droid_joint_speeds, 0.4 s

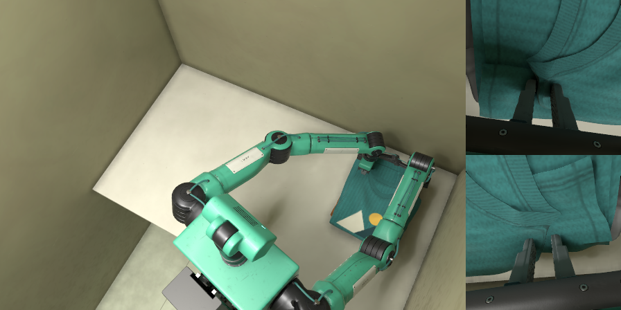R joints 55 5 -25 46 14 -101 -92, 763 -235 60, -4 -17 -98, 97 24 -8, 21. L joints 73 -3 -87 40 80 -81 -32, 714 -33 60, -8 -3 -100, -97 -25 8, 20. Torso joints 680. Base. Camera -40 -313 1792, 23 39 -89, 69 -71 -13

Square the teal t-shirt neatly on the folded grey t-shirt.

[0.00, 0.00, 0.00, -0.01, 0.00, 0.01, 0.00, 0.84, 0.00, -0.01, 0.00, -0.03, 0.00, 0.00, -0.02, 0.82, 0.000, 0.000, 0.000, 0.000]
